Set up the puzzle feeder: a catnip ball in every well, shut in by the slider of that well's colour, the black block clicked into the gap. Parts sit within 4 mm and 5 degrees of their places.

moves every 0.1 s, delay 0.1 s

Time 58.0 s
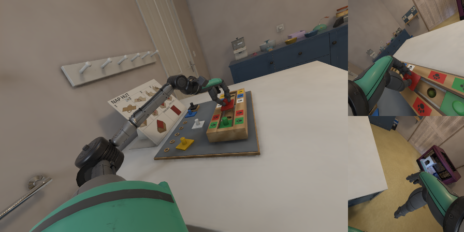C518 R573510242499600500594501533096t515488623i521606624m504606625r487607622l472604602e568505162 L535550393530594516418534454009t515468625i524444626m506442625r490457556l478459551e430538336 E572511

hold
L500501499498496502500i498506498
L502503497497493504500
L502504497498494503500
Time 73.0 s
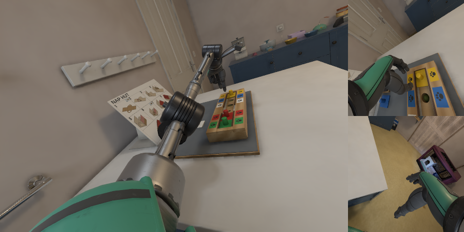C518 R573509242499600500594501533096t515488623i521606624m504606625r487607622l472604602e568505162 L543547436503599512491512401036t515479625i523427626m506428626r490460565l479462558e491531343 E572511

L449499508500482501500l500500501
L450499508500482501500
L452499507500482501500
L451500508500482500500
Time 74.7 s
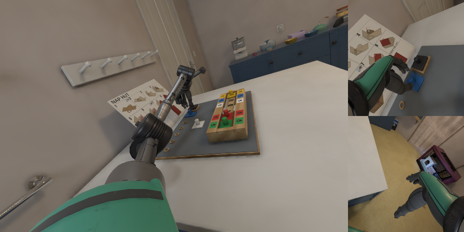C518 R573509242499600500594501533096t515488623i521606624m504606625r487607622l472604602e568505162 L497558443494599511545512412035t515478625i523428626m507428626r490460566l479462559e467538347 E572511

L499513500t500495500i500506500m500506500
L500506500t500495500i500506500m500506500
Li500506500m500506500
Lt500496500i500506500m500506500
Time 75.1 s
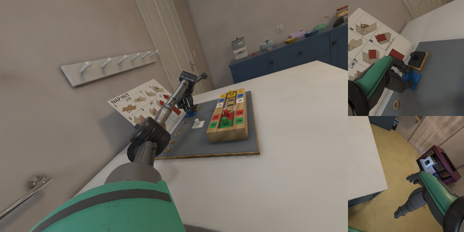C518 R573509242499600500594501533096t515488623i521606624m504606625r487607622l472604602e568505162 L497564443494599511546513412021t515471625i523436626m507436626r490460566l479462559e465540347 E572511

Lt500495500i500506500m500506500
Lt500495500i500506500m500506500
L500498500t500498499i500502499m500502499
L500491500t500493497i499504498m499504497r500500499l500499500
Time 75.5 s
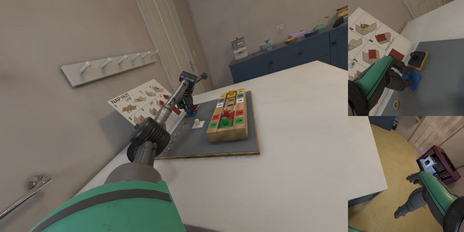C518 R573509242499600500594501533096t515488623i521606624m504606625r487607622l472604602e568505162 L497563443494599511546513412012t515469625i524442626m507441627r490460566l479462559e465540347 E572511

L500480500500501500500t501487495i499505497m499506496r500500497l501499498
L500467499500503500500t501483495i499507498m499507497
L501459497500506500500r500500497l501500497
L506462491500511499500t501486496r500500497
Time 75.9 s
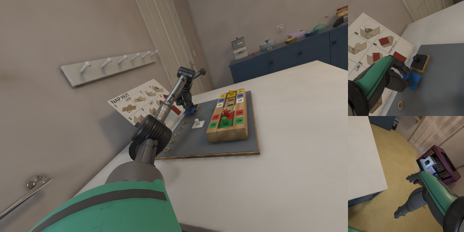C518 R573509242499600500594501533096t515488623i521606624m504606625r487607622l472604602e568505162 L497556443494599511544512411010t515467624i524442625m506442625r490460564l479461558e467538347 E572511

L511471485499516498500i498508497m500507497l500500498
L514484480499518498500m500508496r500500497l500500498
L516494478499519498500
L516499477498519498500r500500497l500499498
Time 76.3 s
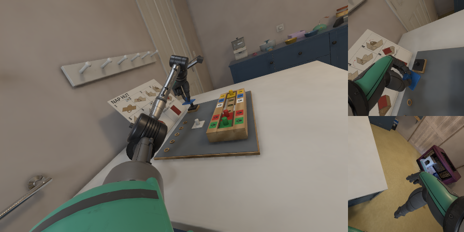C518 R573509242499600500594501533096t515488623i521606624m504606625r487607622l472604602e568505162 L501544438499599511526511404009t515467624i524443626m506442626r490460561l479461555e463537347 E572511

L516500477498519497500
L516500478498519497500m500507497r500499498l500499498
L515500479498519497500
L514500480498518497500
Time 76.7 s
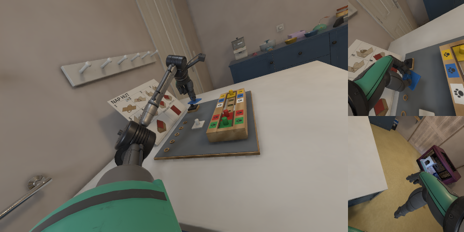C518 R573509242499600500594501533096t515488623i521606624m504606625r487607622l472604602e568505162 L508544429504599509500509400009t515467624i524443625m506442625r491460558l479460553e454538346 E572511

L514500480498518497500r499499499l500499499
L514500480498519498500
L514499481498519498500
L514500481498519497500r500499499
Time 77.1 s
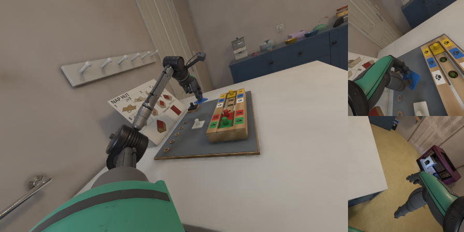C518 R573509242499600500594501533096t515488623i521606624m504606625r487607622l472604602e568505162 L515544419509599505471508405009t515467624i524443625m507442625r490459557l478459552e447538344 E572511

L515500481499518497500
L514500480499518498500
L514499480498519498500
L515499479498519497500
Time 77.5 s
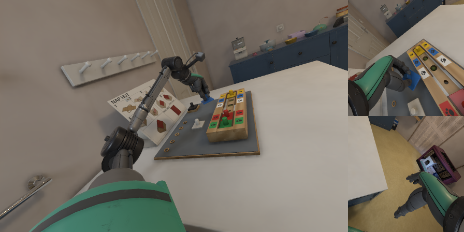C518 R573509242499600500594501533096t515488623i521606624m504606625r487607622l472604602e568505162 L520544412513599502450508414009t515467624i524443625m507442625r490458556l478458551e445538343 E572511

L516500479498518497500
L517500478499518498500
L518500477499519498500
L519504475498519498500
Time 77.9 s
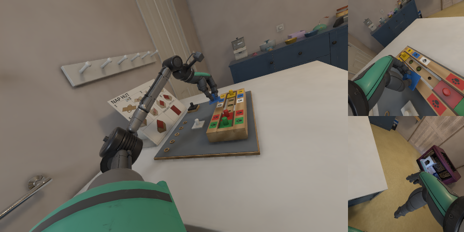C518 R573509242499600500594501533096t515488623i521606624m504606625r487607622l472604602e568505162 L527544403516599496430508429009t515467624i524443625m507442625r490458556l478458551e444538343 E572511

L518510475498518498500
L513515483499513498500
L506517491499507498500
L502511497499503499500
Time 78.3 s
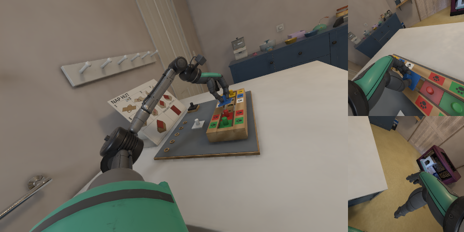C518 R573509242499600500594501533096t515488623i521606624m504606625r487607622l472604602e568505162 L534547394516598491415509448009t515467624i524443625m507442625r490458556l478458551e444538343 E572511

L500504499
hold
hold
L500501499500495501500
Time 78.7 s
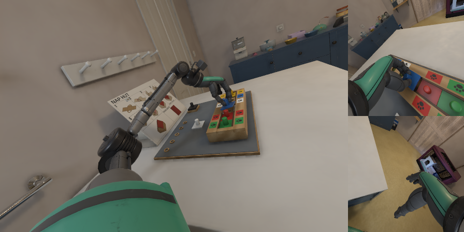C518 R573509242499600500594501533096t515488623i521606624m504606625r487607622l472604602e568505162 L535550393517598489414510451009t515467624i524443625m507442625r490458556l478458551e443538343 E572511

L500503498500491502500
L500503498500493502500
L499503500
L497502501
